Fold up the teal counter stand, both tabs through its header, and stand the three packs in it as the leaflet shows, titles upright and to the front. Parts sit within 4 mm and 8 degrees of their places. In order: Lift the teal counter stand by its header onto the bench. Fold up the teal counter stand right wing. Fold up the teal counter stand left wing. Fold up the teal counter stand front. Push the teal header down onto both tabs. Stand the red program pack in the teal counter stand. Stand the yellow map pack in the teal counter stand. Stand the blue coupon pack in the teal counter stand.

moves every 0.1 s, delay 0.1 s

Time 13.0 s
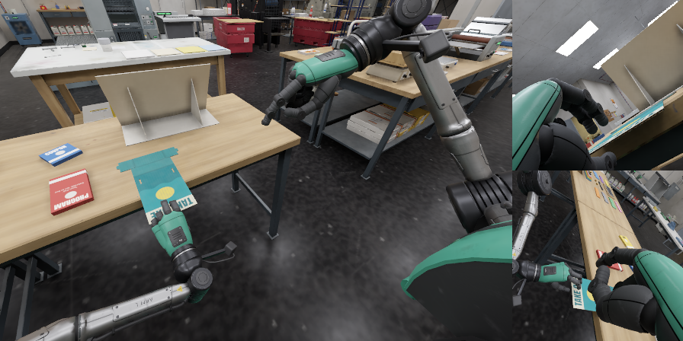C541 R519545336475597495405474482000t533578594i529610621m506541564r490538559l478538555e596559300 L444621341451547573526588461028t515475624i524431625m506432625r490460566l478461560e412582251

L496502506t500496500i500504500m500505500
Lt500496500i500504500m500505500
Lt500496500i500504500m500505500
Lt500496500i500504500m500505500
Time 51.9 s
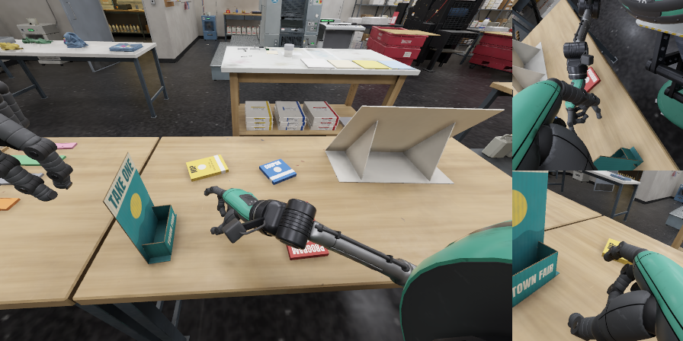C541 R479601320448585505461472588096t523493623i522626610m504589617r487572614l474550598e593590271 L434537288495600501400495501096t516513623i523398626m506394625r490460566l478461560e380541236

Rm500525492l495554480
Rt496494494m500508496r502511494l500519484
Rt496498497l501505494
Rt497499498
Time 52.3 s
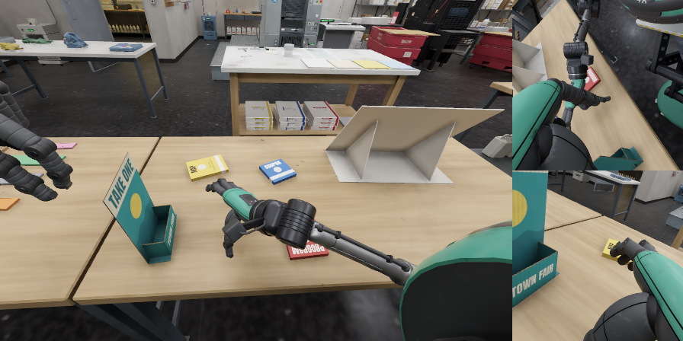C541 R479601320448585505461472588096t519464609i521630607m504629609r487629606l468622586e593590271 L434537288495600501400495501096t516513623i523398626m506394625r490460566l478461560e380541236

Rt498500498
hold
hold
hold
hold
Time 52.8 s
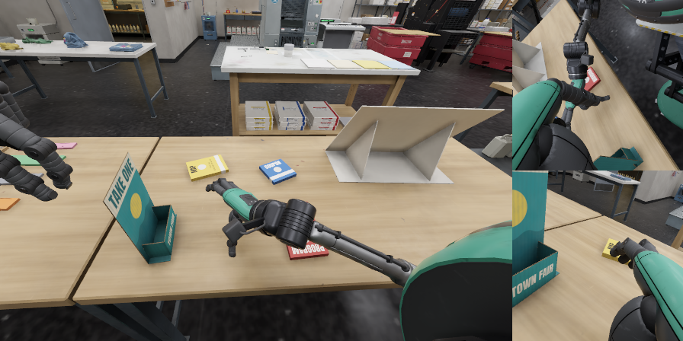C541 R479601320448585505461472588096t515464606i521630607m504631608r488631605l470623586e593590271 L434537288495600501400495501096t516513623i523398626m506394625r490460566l478461560e380541236

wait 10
R499489519498497498500t500502502i500498502m500498502r500497502l501497503
R498478539496493495500t500507507i500492507m500492507r500491507l502492508
R504471550496489494500t500512510i500488510m500488510r500487510l502489511
R513474546497486494500t500511508i500488509m500488509r500488509l500495505
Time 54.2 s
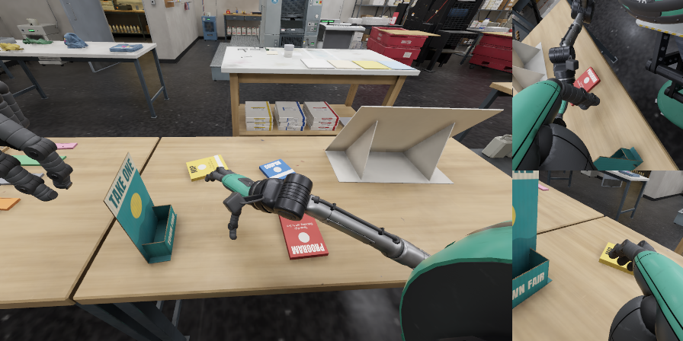C541 R479596330452588499455476586096t515468610i521626611m504626612r488625609l472616593e591587280 L434537288495600502400495501096t516513623i523398625m506394625r490460566l478461560e380541236

R528478536500485497500t500509505i500491506m500489507r500495504l500497502
R541482524503485499500t500505503i500495504m500495504r500495503l500499501
R549488509507485501500t500504502i500496502m500497502r500497502
R550492497510485502500t500500501i500499500m499500500
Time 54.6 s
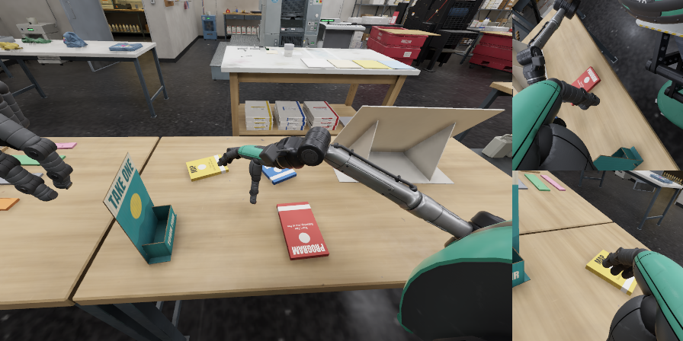C541 R492588342457590490437478574096t515479618i521615619m504615621r488616616l472611597e598573289 L434538288495600501400495501096t516513623i523398625m506394625r490460566l478461560e380541236

R541496488510485501500t500499499i500495502m500497501
R530499484510485499500t500497499i500500501m500499501e526467478
R520501481509485497500t500501500i500502499m501500500e512497479
R514503479508484495500t500509503i500498500m500498500e504513482
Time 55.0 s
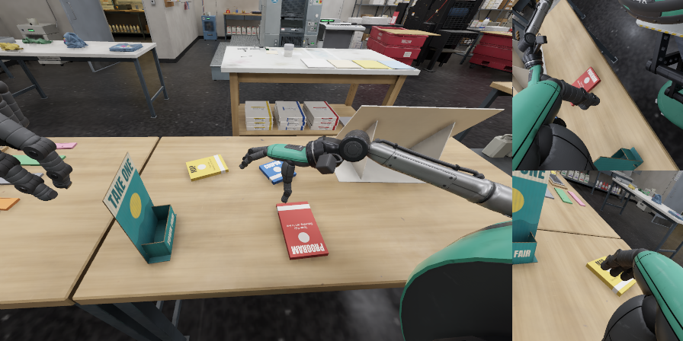C541 R508587337459591495422468553096t515478618i521613620m504613622r488614617l472611597e614555277 L434537288495600501400495501096t516513623i523398625m506394625r490460566l478461560e380541236

R510504480506483493500t500503501i500500499m500501500e501508491
R506506480505483492500i500500501e501499499
R506509482504484491500m500501500
R508511484504484490500
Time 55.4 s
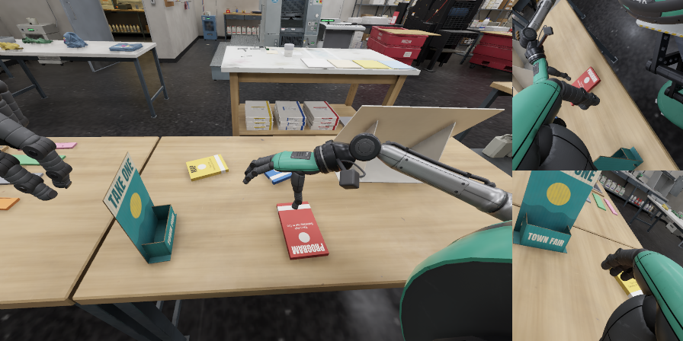C541 R511589330468595495410471534096t515482619i521613620m504614622r488614617l472611597e615557275 L434537288495600502400495501096t516513623i523398625m506394625r490460566l478461560e380541236

R514514487504484489500
R521517487503484489500
R529521487503484489500
R535524487503484489500
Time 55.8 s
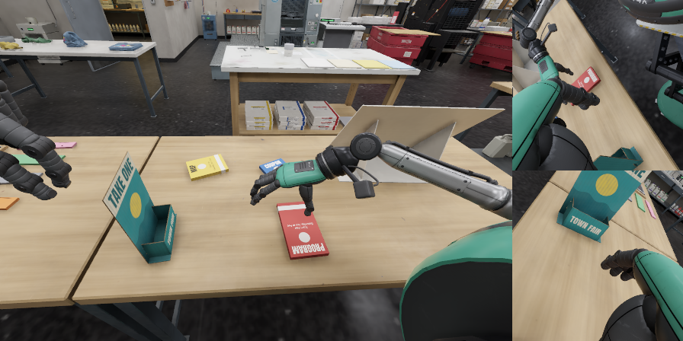C541 R520596324485599495401486508096t515481619i521613621m504613621r488614617l472611597e616556274 L434537288495600501400495501096t516513623i523398625m506394625r490460566l478461560e380541236

R539527486503485489500
R541528484503486489500
R531521487502490492500
R515510494
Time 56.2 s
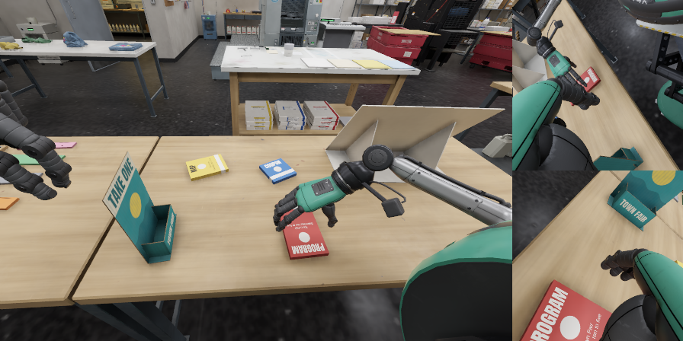C541 R535606318498600498401498489096t515481619i521613621m504613621r488614617l472611598e616562264 L434537288495600501400495501096t516513623i523398625m506394625r490460566l478461560e380541236

R503502499500499498500
hold
hold
hold
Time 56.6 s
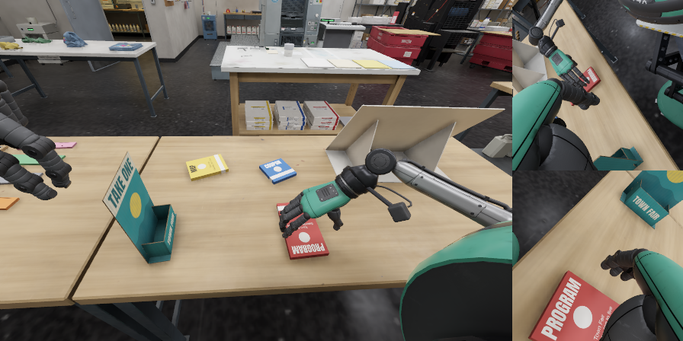C541 R536607318500600498401500488096t515481619i521613621m504613621r488614617l472611598e617562264 L434537288495600501400495501096t516513623i523397625m506394625r490460566l478461560e380541236

hold
hold
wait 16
R499514502
R497527504t500501502i500495503m500498502r500498502l500492505e500496506
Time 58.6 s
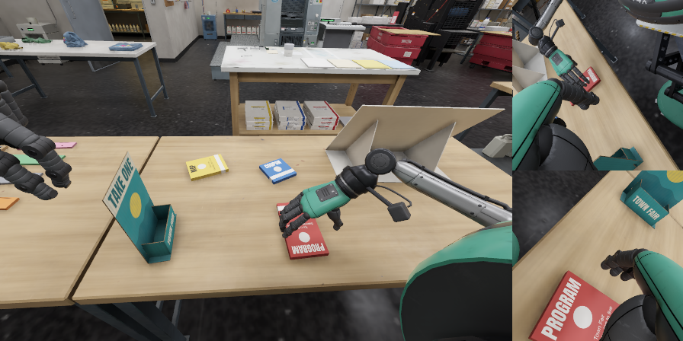C541 R536607318500600498401500488096t515481619i521613621m504613621r488614617l472611598e617562264 L434537288495600501400495501096t516513623i523397625m506394625r490460566l478461560e380541236

R498529503t500507504i500490505m500492504r500492504l500488507e500496506
R499520502t500512505i500485505m500488504r500488504l500488507 L500500500
R500512500t501514504i500488503m500487502r500487502l500494504
R500505500t500505501i500502499m500501499r500495501l500501500
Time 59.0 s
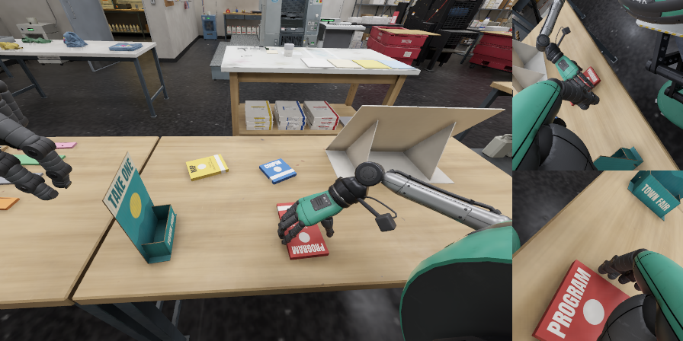C541 R535617319500600498401500488096t515487622i521604625m504606625r488607621l472600604e616561266 L434537288495600501400495501096t516513623i523397625m506394625r490460566l478461560e380541236

R500502499t500506502i500501500m500503500
Rt500507502i500500501
R500501500t501511503i500494502m500497501r500498500l500499501
Rt501514503i500493502m500493501r500498500l500498501
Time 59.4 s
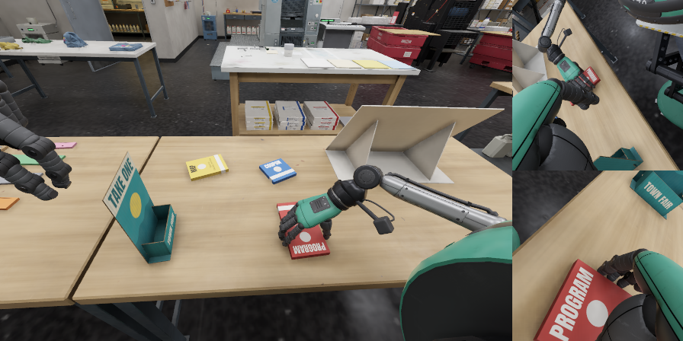C541 R535618319500600498401500488096t515491624i521603625m504605625r488603622l472601604e616561266 L434537287495600502400495501096t516513623i523396625m506394625r490460566l478461560e380541236

Rt500515503i500491502l500496502
R500500500t500516503r500497501
R500496500t500517503i499491502
R500491500t500519503m500496500r500497501
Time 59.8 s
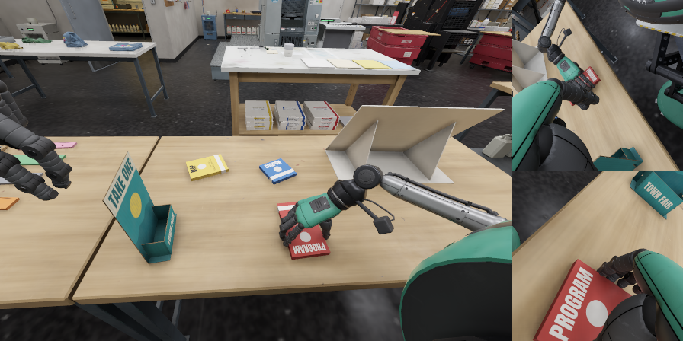C541 R535618319500600498401500488095t515492624i521602625m504602626r488602622l472597606e616561267 L434537287495600501400495501096t516513623i523396625m506394625r490460566l478461560e380541236

R497483501499501503500t500520503i499490502m500495500
R493476503499503506500
R486474506497506510500t500521503i500488503m500494500
R480475509495508514500t499522503i500487503m500493500
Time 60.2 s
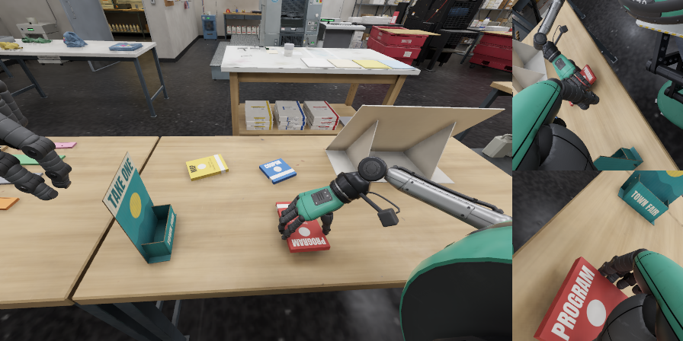C541 R533611320495600497401495491095t515493624i520603625m504603625r488601622l472597606e616562266 L434537287495600501400495501096t516513623i523396625m506394625r490460566l478461560e380541236

R476476510494509516500t499523503i500485503r500499500
R474476509493509517500t499524503m500492500r500499500
R474476508493509517500t500524502i500483502m500494500l500499500
R474476507492509517500t502514499i500493500m500496500r500498500l500501499
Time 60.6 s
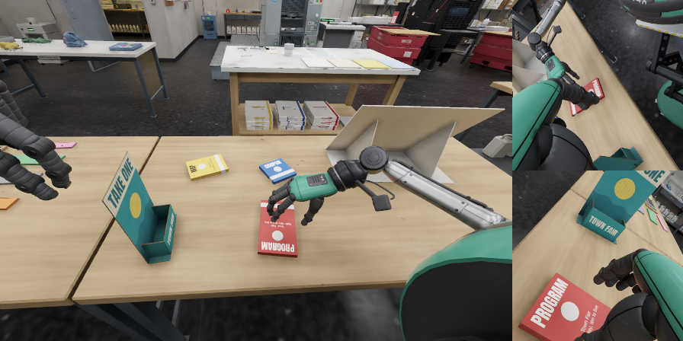C541 R523601323473596490404473505064t514513627i520589628m504596625r488599622l472597606e614566267 L434537287495600501400495501096t516513623i523396625m506394625r490460566l478461560e380541236

R476477506492509516500t501480497i501511498m500502500r500500499e492512503
R484484505494506511500t500477497i500512498r500499499
Rm500504500l500501500
hold
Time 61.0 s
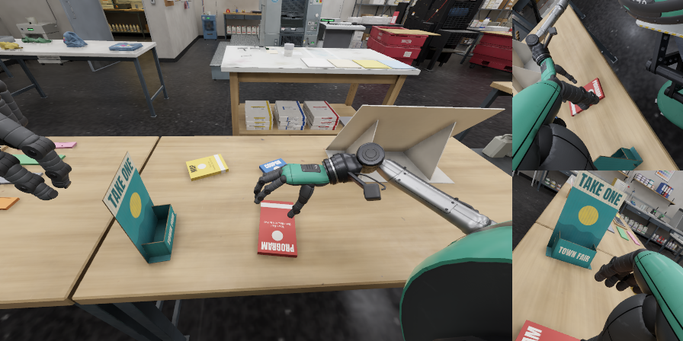C541 R514593326455588485411457517081t515501625i521596626m504596625r488598621l472598605e611570268 L434537287495600501400495501096t516513623i523396625m506394625r490460566l478461560e380541236

hold
hold
hold
hold
hold
hold
hold
hold
hold
hold
R500499500
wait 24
R500508493502497494500t500499500i500501500m500501500r500501500l500501500
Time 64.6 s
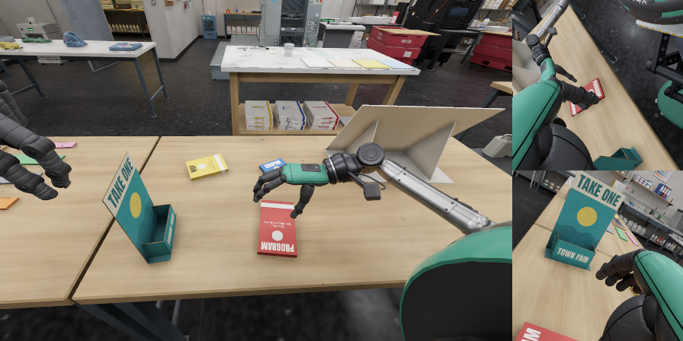C541 R514593326455588485411457517086t515496624i521597626m504597625r488597621l472598606e611570268 L434537287495600501400495501096t516513623i523396625m506394625r490460566l478461560e380541236

R500517486503495487500t500494500i500504500m500507500r500507500l500505497
R500521484505495484500t500489497i500511497m500512498r500512499l500507496
R501519487505496483500t501487495i500514495m500514496r500515496l500512492
R503517490506497483500t500490495l499511493
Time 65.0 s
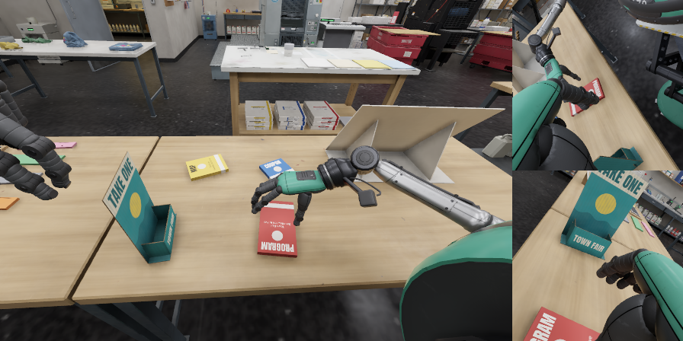C541 R515598322468594487405469511096t515490624i521602625m504604625r488604621l472600605e613566270 L434537287495600501400495501096t516513623i523396625m506394625r490460566l478461560e380541236

R504515493506499483500
R504512496507501484500r500501499
R504509498507502485500t500499500
R503505499505502491500
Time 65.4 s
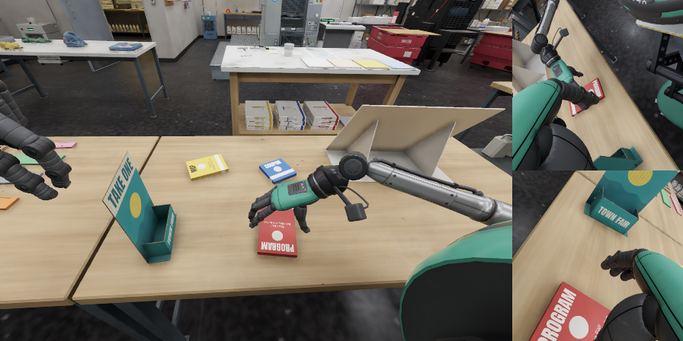C541 R517606319494600496400495508096t515481620i521613621m504613622r488614618l472610599e615554277 L434537287495600501400495501096t516513623i523396625m506394625r490460566l478461560e380541236

Rt501500500
Rt500501500
Rt500501500
hold
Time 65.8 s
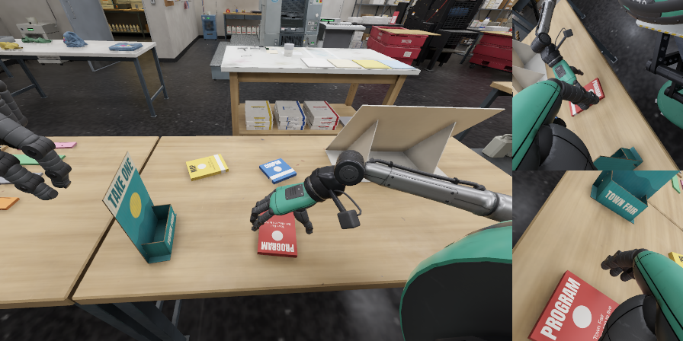C541 R518607319500600499400500509096t515481620i521613621m504613622r488614617l472610598e615553278 L434537287495600501400495501096t516513623i523396625m506394625r490460566l478461560e380541236

hold
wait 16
R500514502
R499527503t500503502i500494503m500497502r500498501l500493505
R499529503t500508504i500489505m500492504r500493504l500492505
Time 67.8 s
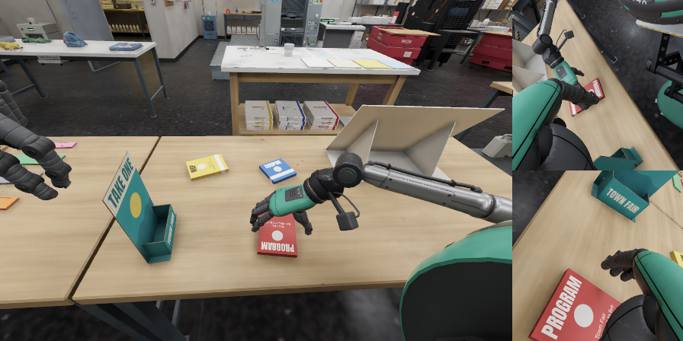C541 R518610319499600498400500509096t515481619i521613621m504613622r488614617l472610599e615554278 L434537287495600502400495501096t516513623i523396625m506394625r490460566l478461560e380541236

R499522501t500512505i500485505m500488504r500489504
R500513500t500512503i500489502m500488502r500489503l500496502
R500507500500499499500t500504501i500502500m500501500r500494501l500501500
Rt500506501i500501500m500503499
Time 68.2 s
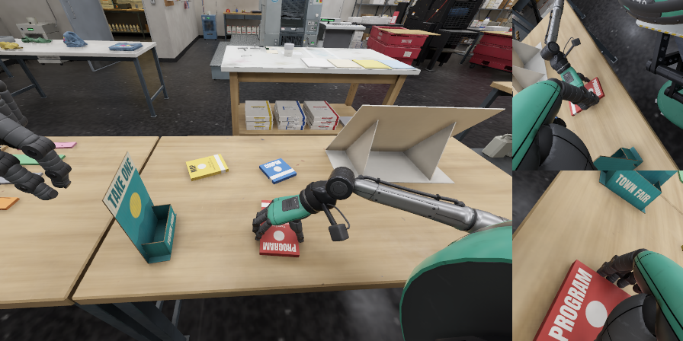C541 R518618320499600498400499509096t515490623i521601625m504602625r488602621l472598605e613560277 L434537287495600502400495501096t516513623i523396625m506394625r490460566l478461560e380541236

Rt500507502i500499501m500503500r500499500
Rt500510503i500494502m500497501r500498500l500499500
Rt500515503i500490502m500492501l500496502
Rt500516503r500497501l500495502
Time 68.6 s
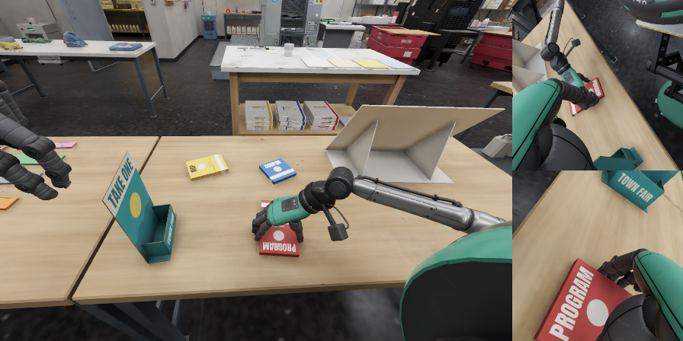C541 R518618320500600498400500508096t515491624i521603625m504604626r488602621l472600604e612561277 L434537287495600502400495501096t516513623i523396625m506394625r490460566l478461560e380541236

Rt500517503i500491502r500496501
R500498500t500519503i500491502
R500494500t500520503i500490502m500495500r500497501
R501486501500501502500t500521503m500494500
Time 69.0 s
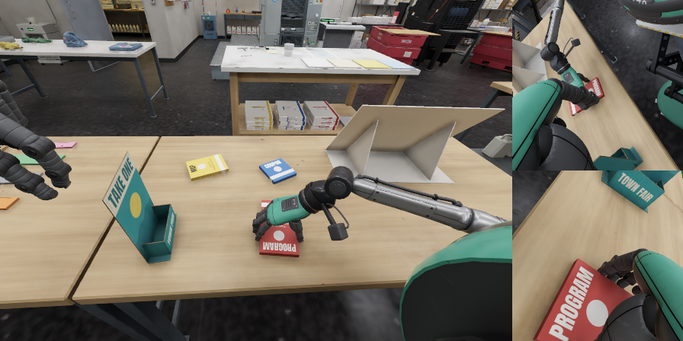C541 R518618320501600498400501508095t515492624i521602625m504602626r488602621l472596606e612561277 L434537287495600501400495501096t516513623i523396625m506394625r490460566l478461560e380541236

R501478504499501504500
R501473509496502509500t500523503i500488502m500493500
R501473513494504513500
R500473515492505516500t499525503i500486502m500492500
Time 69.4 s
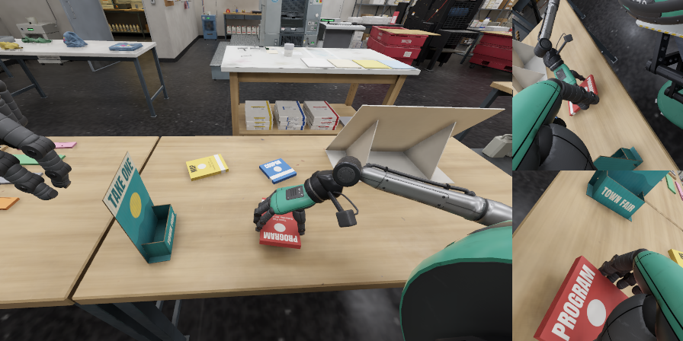C541 R518609322492600495401492511095t516492624i521602625m504602625r488601622l472596606e614557277 L434537287495600502400495501096t516513623i523396625m506394625r490460566l478461560e380541236

R498474514492506517500t499526503i500486503
R495474513491506517500t499528503i500485503m500491501
R494474512491506516500
R493473511490505516500t500530503i500483503r500498500
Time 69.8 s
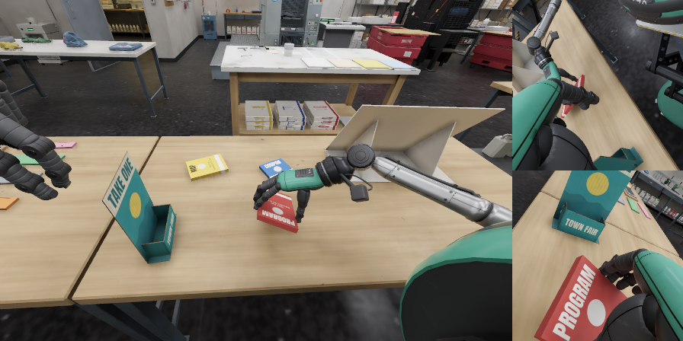C541 R516599327468594485406472521094t515493624i521602625m504602625r488601622l472596606e614561274 L434537287495600501400495501096t516513623i523396625m506394625r490460566l478461560e380541236

R492473510490506516500e494514499
R491472510490506516500t500532502i500482503m500489500
R491473510490507515500t500533502i500481503r500497500
R490473509489507515500t500534502i500480503m500488500
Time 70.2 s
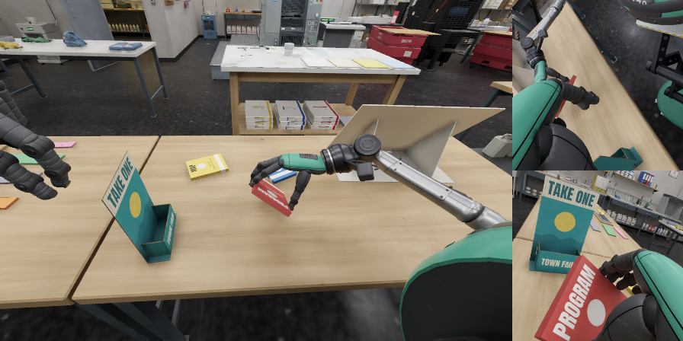C541 R512587331447581476417455533094t515493625i521602625m504602626r488600622l472596606e611567273 L434537287495600501400495501096t516513623i523396625m506394625r490460566l478461560e380541236

R489474508488507515500
R488474508488507515500
R487475507488506514500
R485476506487507513500t501535502r500497500
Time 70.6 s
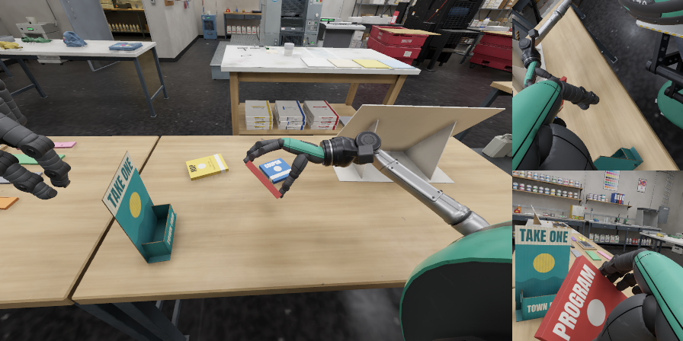C541 R506576335429564470431447549094t515493625i521602625m504602626r487599622l472596606e607573273 L434537287495600501400495501096t516513623i523396625m506394625r490460566l478461560e380541236

R484477505487507513500e493507502
R483479504486507513500e494506502
R481481503486507512500r501497500
R479485501485507511500
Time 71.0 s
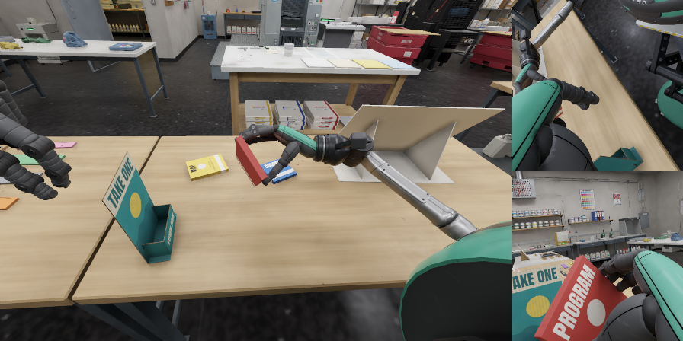C541 R499566337417544467446447565094t515493625i521602625m504602626r487597621l472596606e604577275 L434537287495600502400495501096t516513623i523396625m506394625r490460566l478461560e380541236

R477486500485507510500
R474489498485507510500r500497501
R472492497484508509500
R469495494483508508500
